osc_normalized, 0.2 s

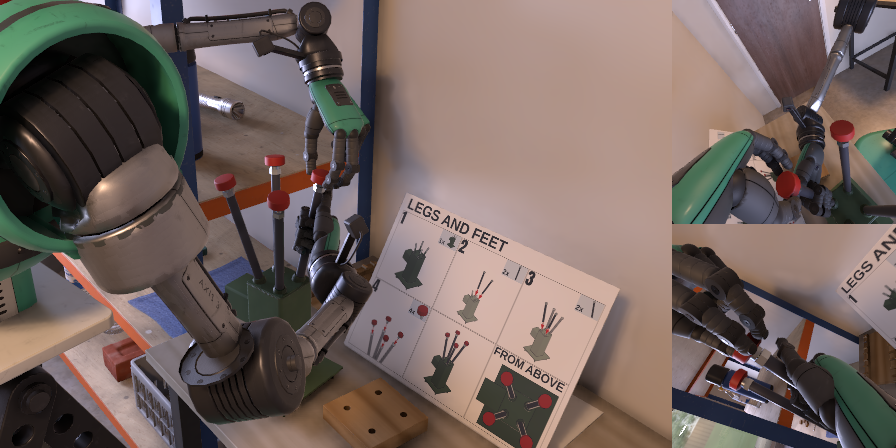R 486 46 318, -13 97 19, 98 16 -14, 0, tips 64 98 77, 23 44 56, 5 45 53, -13 44 53, -28 41 61. L 511 -16 392, -16 12 -98, 14 98 10, 33, tips 15 -23 124, 24 -71 125, 5 -71 125, -10 -40 59, -21 -40 53. Base. Camera -284 -741 897, 66 58 -48, 66 -75 1

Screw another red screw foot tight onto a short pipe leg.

[0.000, 0.000, 0.000, 0.000, 0.000, 0.000, 1.00, 0.000, 0.000, 0.000, 0.000, 0.000, 0.000, 0.000, 0.000, 0.000, 0.000, 0.000, 0.000, 0.000, 0.000, 0.000, -0.004, 0.003, 0.000, 0.094, -0.062, 0.552, 0.28, 0.000, 0.000, 0.000, 0.000, 0.000, 0.000, 0.006, -0.005, 0.000, 0.000, 0.000, 0.022, -0.006, 0.000, 0.006, 0.000, 0.000, 0.000]
